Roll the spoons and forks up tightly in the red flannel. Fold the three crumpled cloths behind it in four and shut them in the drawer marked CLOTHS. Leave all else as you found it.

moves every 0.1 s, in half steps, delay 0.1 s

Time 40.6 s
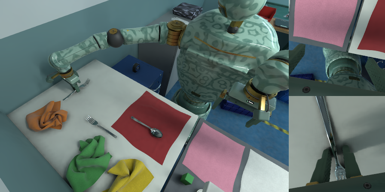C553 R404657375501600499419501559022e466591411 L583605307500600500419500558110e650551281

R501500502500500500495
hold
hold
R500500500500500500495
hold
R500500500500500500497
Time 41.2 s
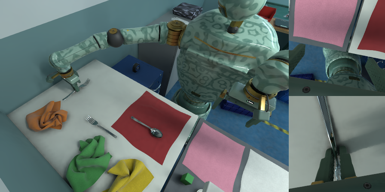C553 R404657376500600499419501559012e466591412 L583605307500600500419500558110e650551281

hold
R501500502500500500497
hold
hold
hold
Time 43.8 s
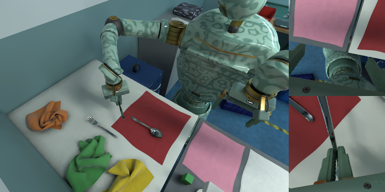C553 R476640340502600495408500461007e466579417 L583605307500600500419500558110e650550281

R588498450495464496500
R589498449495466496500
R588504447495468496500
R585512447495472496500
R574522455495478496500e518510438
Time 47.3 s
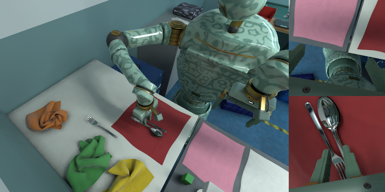C553 R508645320508599493434500425023e472582390 L583605307500600500419500558110e650551281

R405492495506492508504
R402496495505492506500
R402498495504492505500
R402500495502492503500
R402502495501492504500
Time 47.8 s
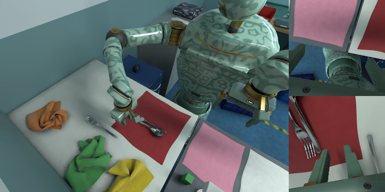C553 R484642318502600499440500420027e471582391 L583605307500600500419500558110e650551281

R407512494501492504500
R412526495500492503500
R427538494498494501500
R442542494498494501500
R459536496
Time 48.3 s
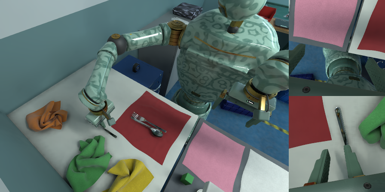C553 R460647317502600500445501416027e472588388 L583605307500600500419500558110e650551281

R473526498500498503500
R486514498
R494504499
R500500500
hold
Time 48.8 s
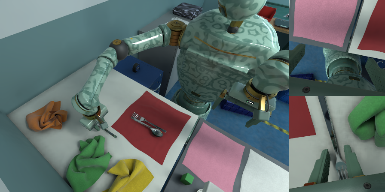C553 R454653316501600500447500415027e474591386 L583605307500600500419500558110e650551281

hold
R501506502
R503512500500500500496
R503514500
R503512500
R501508502
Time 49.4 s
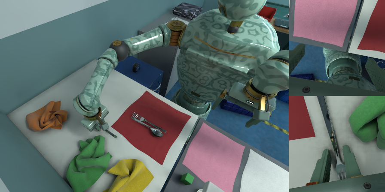C553 R454656316501600500447500415023e474592385 L583605307500600500419500558110e650551281

R501502502
hold
hold
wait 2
R501498502500500500495
hold
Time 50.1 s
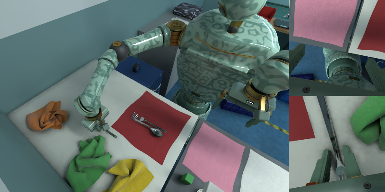C553 R454657316501600500447500415023e474593386 L583605307500600500419500558110e650551281

R500498500500500500495
hold
R500498500500500500497
R501498502
R501498502500500500497
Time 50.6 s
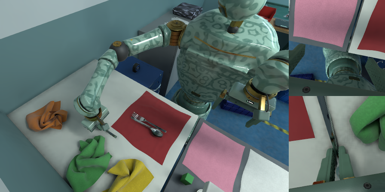C553 R454657316501600500447500415009e474593385 L583605307500600500419500558110e650551281

hold
hold
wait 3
R505478504
R515458506e491472515
R539446511e487462525
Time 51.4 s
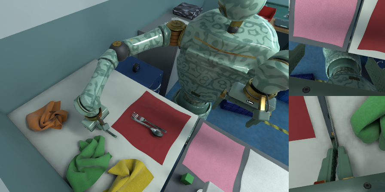C553 R454655316501600500447500415007e474592386 L583605307500600500419500558110e650551281

R562450515
R581460513
R591472510
R597482508
R597488508
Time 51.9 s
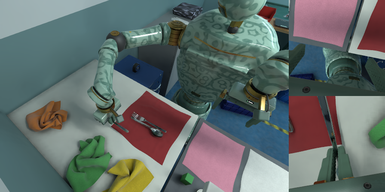C553 R471644319500600499447499415007e471584392 L583605307500600500419500558110e650551281

R597496508
R597502508500498500500
R596512509
R593518512502498499500
R583522509500496497500
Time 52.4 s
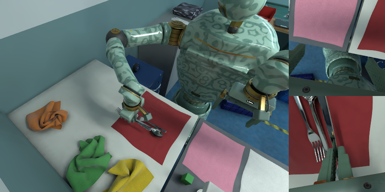C553 R496644321500600499448499415007e472582390 L583605307500600500419500558110e650551281

R569522507
R552518508502498499500
R536512505
R520506502500498500500
hold
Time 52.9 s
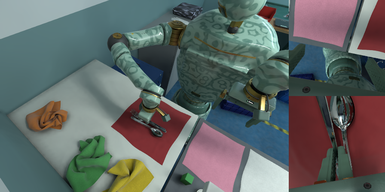C553 R513649323500600500449500414007e474583384 L583605307500600500419500558110e650551281

hold
hold
R500508500
R500516500500502500500
R500520500
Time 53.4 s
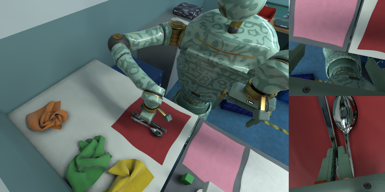C553 R513650323501600499450500413007e474584384 L583605307500600500419500558110e650551281

R500516500
R501510502
hold
hold
R500498500
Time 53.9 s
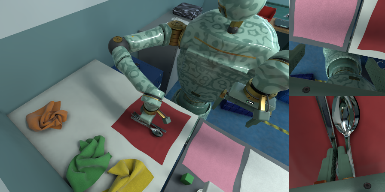C553 R513654323501600499449500414007e474586384 L583605307500600500419500558110e650551281

R500498500500500500510
hold
hold
hold
hold
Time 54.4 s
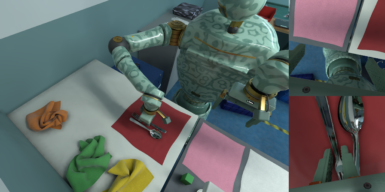C553 R513653323501600500449500414017e474586384 L583605307500600500419500558110e650551281

hold
R505474494500502500509
R508452484500504500531
R515458473500506500500
R523480467500506500522
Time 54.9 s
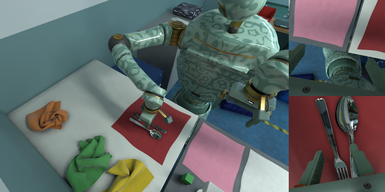C553 R514647320501600499448500415048e475583383 L583605307500600500419500558110e650551281

R526492465500506500500
R524496466
R517498479
hold
hold
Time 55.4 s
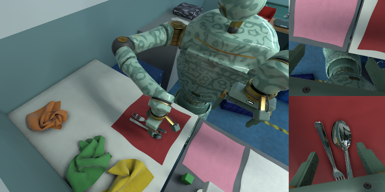C553 R520646313501600500445500417070e481581374 L583605307500600500419500558110e650551281

hold
hold
hold
R481510515500502500500
R464524528500502500495
R467542526
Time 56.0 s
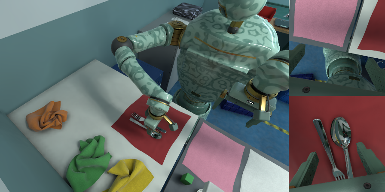C553 R517647315501600500444500417070e480582376 L583605307500600500419500558110e650551281

R483550513500500500496
R496534505
hold
R500498500
hold
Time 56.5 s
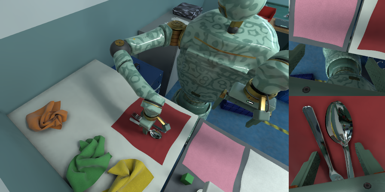C553 R514655317501600500444500417064e477588380 L583605307500600500419500558110e650551281

hold
hold
hold
R501498502500500500497
hold
hold
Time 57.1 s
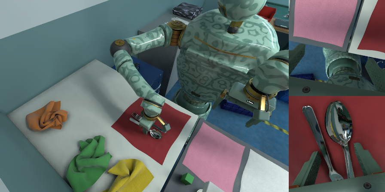C553 R514655317501600500444500417061e477588380 L583605307500600500419500558110e650551281

hold
R500500500498500501497
hold
R501500502500500500497
hold
R501498502500500500497
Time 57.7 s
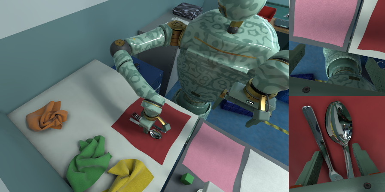C553 R514656317501600499444500417055e477588380 L583605307500600500419500558110e650551281

hold
R500498500500500500497
hold
R500500500500500500497
hold
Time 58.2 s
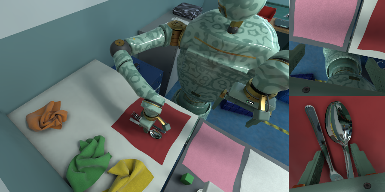C553 R514655317501600499444500417046e477588380 L583605307500600500419500558110e650551281

R501498502500500500497
hold
R501498502500500500497
hold
R500500500500500500497
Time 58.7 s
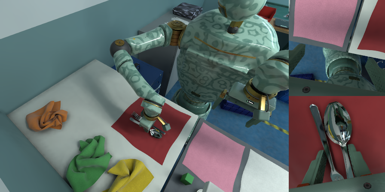C553 R514655317501600500444500417040e477588380 L583605307500600500419500558110e650551281

hold
R501498502500500500497
R501498502
R498498501500500500497
hold
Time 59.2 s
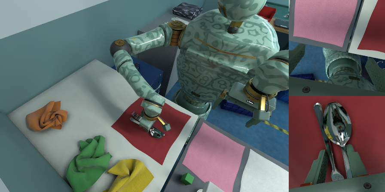C553 R514655317501600500444500417031e477588379 L583605307500600500419500558110e650551281

R501500502
R501500502500500500497
hold
R500498500500500500497
hold
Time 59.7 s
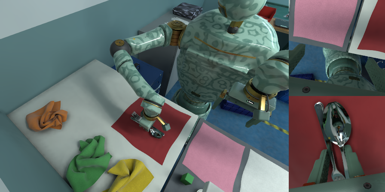C553 R514655317501600500444500417026e477588380 L583605307500600500419500558110e650551281

hold
hold
hold
hold
R501500502498500501507
hold
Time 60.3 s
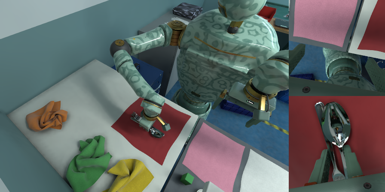C553 R514655317501600500444500417027e477588380 L583605307500600500419500558110e650551281

hold
R500498500
R500498500500500500509
hold
hold
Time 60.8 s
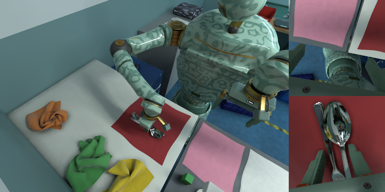C553 R514655317500600499444500417042e477588380 L583605307500600500419500558110e650551281

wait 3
R498476501500502500500 L496506498
R496452501500506500500 L488514494500500500497
R486446501500516500500 L469524486
R477454503500526500503 L454532480500500500495
R470468501502534499500 L450532478
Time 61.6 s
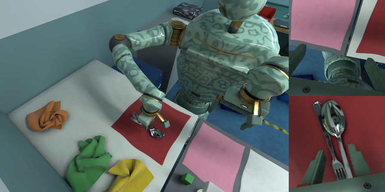C553 R512647317500600499437500422042e476583381 L579609305500600500419500558102e647552280

R470478501502536499500 L455526482500500500493
R470484501500536500500 L459520483
R470488501500536500500 L462516484500500503493
R470490501500536500500 L463514485
R470492501500536500503 L465514487498500501493
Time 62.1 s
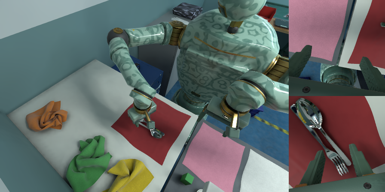C553 R503642317501600499416501447045e475578384 L567615300500600500418500558088e636557278

R470492501500536500500 L465514487
R470492501500536500500 L465514487498500501494
R472494499501536502500 L463516485
R472496499501536502500 L463516485501500502493
R470496501500536500500 L462516487
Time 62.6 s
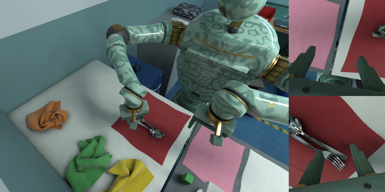C553 R495640317501600500403501477048e474575386 L558620296500600500419500558068e628560278

R469496499500536500503e501486504 L461518485498500501495
R469496499500536500500 L458522485498500501500
R469498499498536501500 L457524483498500501496
R466500499498536501500 L452528481
R466500499500536500500 L448534479500500500496
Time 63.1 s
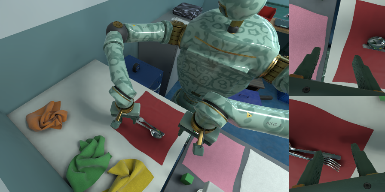C553 R487640316501600499401501511051e474573388 L546625291501600500419500558059e618565279

R465508497500536500500 L444544477
R466518496500534500500 L442552474500500503497
R466528496500534500500 L436562473
R465532494501534502500 L435568472
R469534496501530502500 L440564475
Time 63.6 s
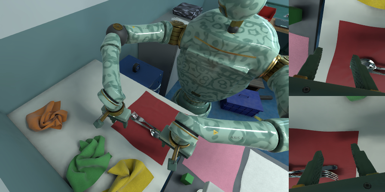C553 R477645315501600500409501542051e474574387 L531639284501600501419500558052e604576283

R475530497500524500500 L451554480
R482520499498518501500 L463538485
R488514497498514501500 L473526488497500502497
R493506498 L485514494
hold
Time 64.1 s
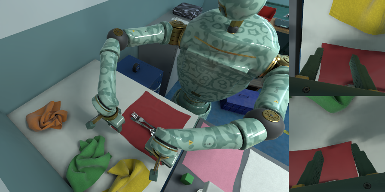C553 R472651314501600500419501559051e474578385 L520651280500600500419500558049e591587292

R501498502
hold
hold
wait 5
R504506502 L502504503
R510514503 L504512505
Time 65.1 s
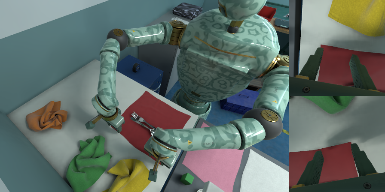C553 R472651314501600499419501558051e474579385 L520651280500600500419500558049e591587292

R510518503 L504518505
R506518501 L504520505
R501520502 L502520503
R501518502 L501518502
R501512502 L500512500
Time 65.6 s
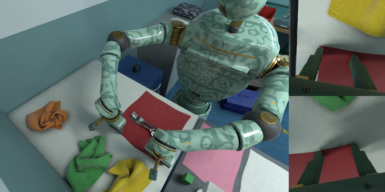C553 R473656314501600500419501558051e474581385 L521656281500600500419500558049e591590292

R501506502500500500497
R501504502500500500496
hold
R500504500500500500503
hold
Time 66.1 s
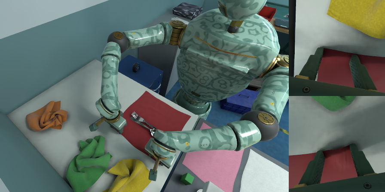C553 R473657314500600499419501558047e474581385 L521657281500600500419500558049e591591292

hold
hold
hold
R501504502500500500494 L500502500500500500495
R503502500 L498502501
R504502499 L495502504500500500494
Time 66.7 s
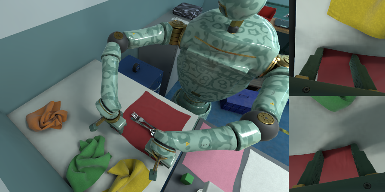C553 R473657314500600499419501559049e474581385 L521657280500600499419500558049e591591292

R505502496502500499494 L495502504
R505502496 L495502506
R506502498500500500495 L495502504501500502494
R508502497 L494502505
R508502497500500500494 L495502504500500500494
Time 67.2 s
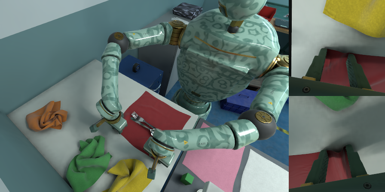C553 R474657313501600500419501559033e475582384 L520657281500600500419500558037e590591293

R506502495 L494502505
R506502495500500500495 L494502505500500500494
R508502497 L494502505
R508502497500500500494 L495502504500500500494
R508502497 L495502506
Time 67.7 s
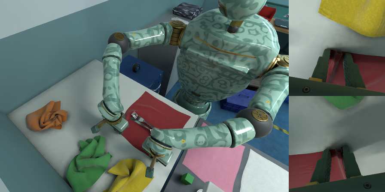C553 R476657312500600499419501559022e475581383 L518657282500600500419500558025e588591295

R506502498500500500495 L495502506500500500494
R506502498 L494502505
R506502495500500500497 L495502504501500502495
R506502495 L495502504
R506502498500500500497 L497502502500500500497
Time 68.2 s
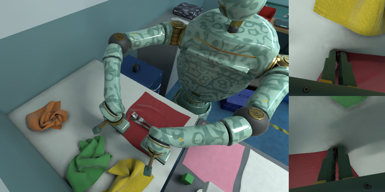C553 R477657311500600499419501559007e476581382 L517657283500600500419500558007e587592296

R503502500
R501502502500500500506 L498502501500500500506
R500502500500500500497 L500502500500500500497
R500502500502498499497 L501502502500500500497
hold
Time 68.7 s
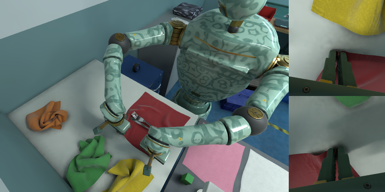C553 R478657311500600499419501559005e476581381 L516657284500600500419500558005e586592297

R503502500500500500500 L500502500
hold
hold
R501502502500500500504 L500502500500500500504
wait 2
R501494502498500501500 L501492502498500501500
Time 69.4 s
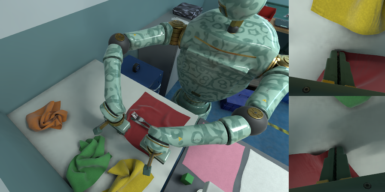C553 R478657311501600499419501559002e476582381 L516657284500600500419500558002e586592297

R502482503495500504500 L501480502495500504500
R505468506492500506500 L504464505492500506500
R507460509491500507500e491464527 L507458509491500507500
R510458513489500509500 L511456511489500509500
R512460516489500509500 L512460516489500509500
